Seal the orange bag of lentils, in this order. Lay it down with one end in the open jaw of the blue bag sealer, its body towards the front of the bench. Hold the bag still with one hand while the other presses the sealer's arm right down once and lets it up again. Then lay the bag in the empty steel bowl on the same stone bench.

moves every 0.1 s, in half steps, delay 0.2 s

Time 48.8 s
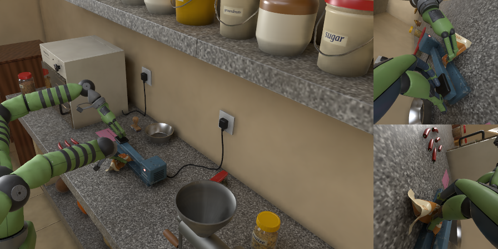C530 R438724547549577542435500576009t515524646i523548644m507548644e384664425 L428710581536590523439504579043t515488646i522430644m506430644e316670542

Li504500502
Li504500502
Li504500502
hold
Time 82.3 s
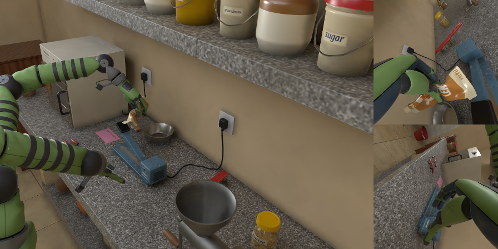C530 R445691480549577542435500576065t515501645i523581644m506582643e378598382 L457677576521594525416504554007t515470646i523449644m506446645e340638540

L571534602504484499500
L568542599503486500500
L560558588502486499500
L548572574502488499500
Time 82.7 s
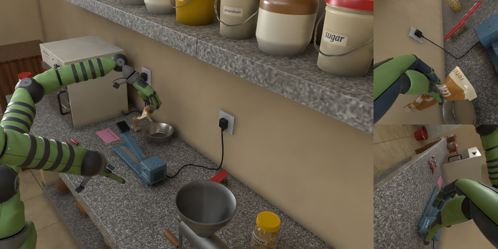C530 R445691480549577542435500576065t515501645i523581644m506582643e378598382 L469682594519594528411504546007t514469646i523449644m506446645e358644545

L534588552
L522592534
L511586517
L505570506
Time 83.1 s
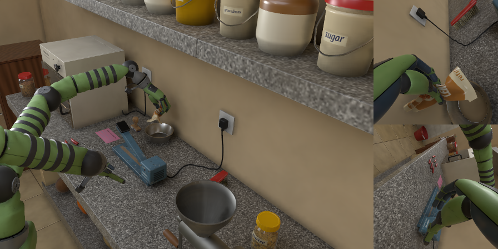C530 R445691480549577542435500576065t515501645i523581644m506582643e378598382 L476696605518594529409504542006t514469646i523449644m506446645e369654547

L500542500
hold
L496502498
L498498497
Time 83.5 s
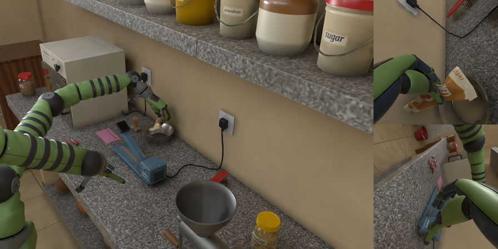C530 R445691480549577542435500576065t515501645i523581644m506582643e378598382 L477706606518594529409504542006t514469646i523449644m506447645e369659548

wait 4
L496494498
hold
hold
Lm500504498
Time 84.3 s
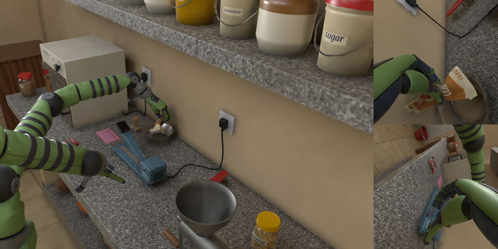C530 R445691480549577542434500576065t515501645i523581644m506582643e378598382 L477706606518594529409504542006t515469646i523449643m506447645e368659548

hold
hold
hold
hold
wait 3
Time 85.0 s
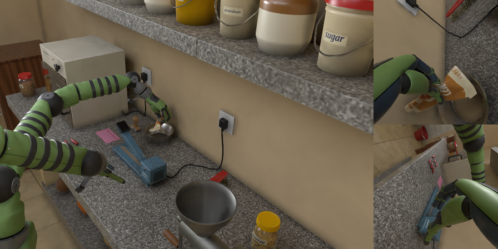C530 R445691480549577542435500576065t515501645i523581644m506582643e378598382 L477706606518594529409504542006t514469647i523449643m506447645e368659548

Lt501492499
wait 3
Lt501493500i499504499
Lt501494500
Lt501495500i499503499
Lm500503499
Lt501496500
hold
hold
Li500502499
hold
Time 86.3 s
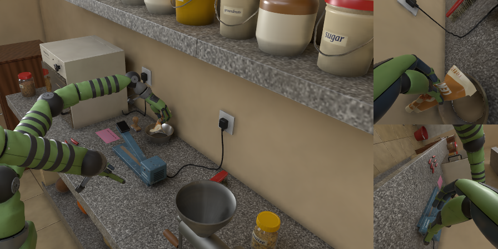C530 R445691480549577542435500576065t515501645i523581644m506582643e378598382 L477706606518594529409504542006t515469646i523449644m506448645e368659548

hold
Lt500496500
hold
hold
hold
Li499503499
hold
hold
Lt501495500
hold
hold
hold
hold
Lt500495500
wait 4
L496512501
L494528505
L493544508
L493544508
L495542504
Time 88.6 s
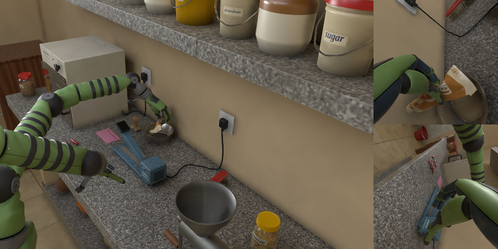C530 R445691480549577542435500576065t515501645i523581644m506582643e378598382 L476709607518594529409504542006t515469646i523449644m506448645e368661549

L497538500
L498538497
L498536497
L496536498
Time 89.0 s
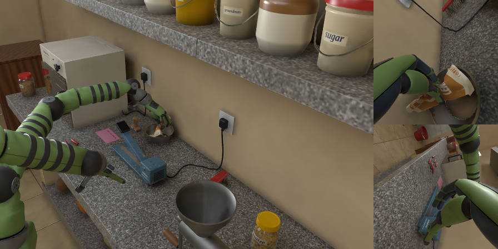C530 R445691480549577542435500576065t515501645i523581644m506582643e378598382 L476717608518594529409504542006t515469646i523449644m506448645e368665550

L497532500
L497520500t500502501i500496500m500496500
Lt500516500i501484500m500485499
L498500497t500525499i500476500m500483499
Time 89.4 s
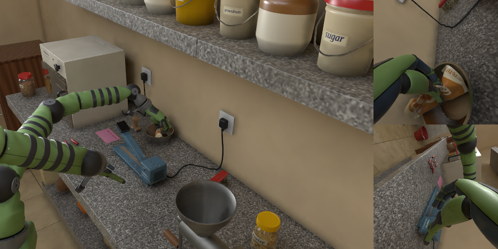C530 R445691480549577542435500576065t515501645i523581644m506582643e378598382 L476723608518594529409504542006t515469646i523449644m506448644e367668550

Lt500521499i500481500m500485500
Lm500489500
Li500497500m500493500
Lm500495500
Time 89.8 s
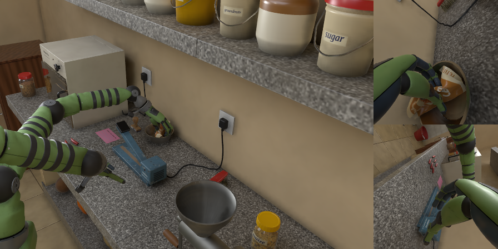C530 R445691480549577542435500576065t515501645i523581644m506582643e378598382 L476724608518594529409504542050t515492646i523425644m506429644e367668550

Lm500496500
hold
hold
hold
hold
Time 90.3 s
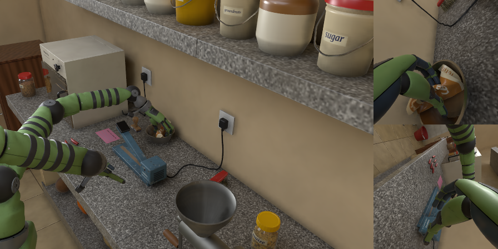C530 R445691480549577542435500576065t515501645i523581644m506582643e378598382 L476724608518594529409504542056t514494646i523424644m506423643e367668550

hold
L499482498
L498464497m500500501
L493438495
L489418493m500501500
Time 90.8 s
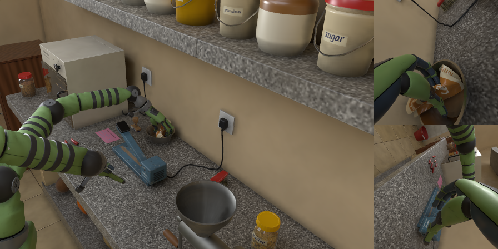C530 R445691480549577542435500576065t515501645i523581644m506582643e378598382 L476723608518594529409504542057t514494646i523424644m506422644e367667550

L487402490
L484396487
L476394483m500501500
L464396477
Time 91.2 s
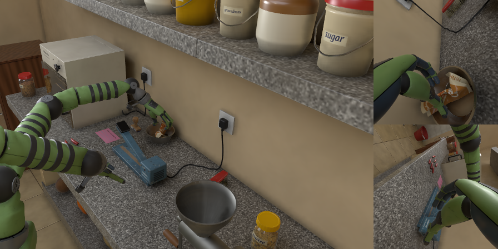C530 R445691480549577542435500576065t515501645i523581644m506582643e378598382 L475709607518594529409504542056t514494646i523424644m506423644e366659549

L450400469
L435406460
L426412454
L420416451
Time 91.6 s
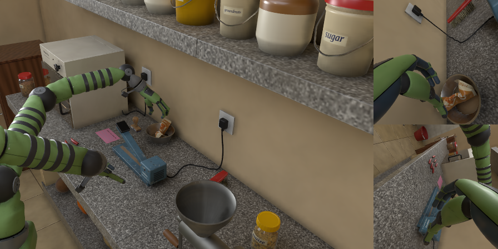C530 R445691480549577542434500576065t515501645i523581644m506582643e378598382 L469692603518594530409504542056t514494646i523424644m506424644e357648546

L419420449
L420424451e421454471
L432436459e436466474
L450452469e455478482
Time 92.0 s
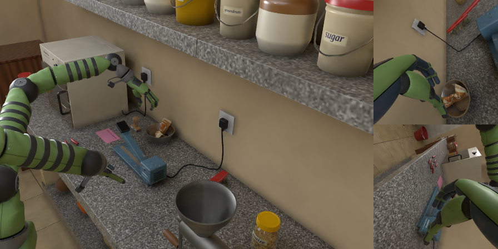C530 R445691480549577542435500576065t515501645i523581644m506582643e378598382 L455678595518594530409504542056t514494646i523424644m506424644e343638541

L471472482
L487486490
hold
hold
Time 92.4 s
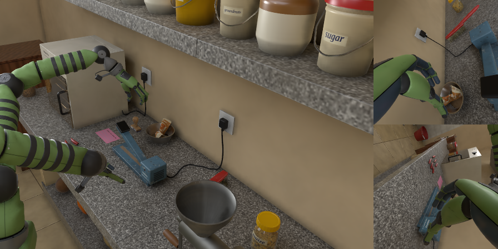C530 R445691480549577542435500576065t515501645i523581644m506582643e379598382 L447671590518594530409504542056t514494646i523424644m506424644e336635538

hold
hold
hold
hold
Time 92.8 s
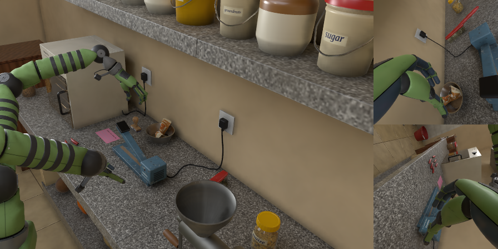C530 R445691480549577542434500576065t515501645i523581644m506582643e379598382 L447670590518594529409504542056t514494646i523424644m506424644e336635538

hold
hold
hold
hold
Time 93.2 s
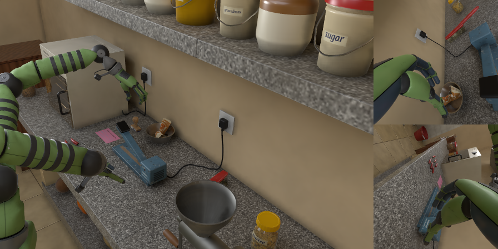C530 R445691480549577542434500576065t515501645i523581644m506582643e379598382 L447670590518594529409504542056t514494646i523424644m506424644e336635538

done
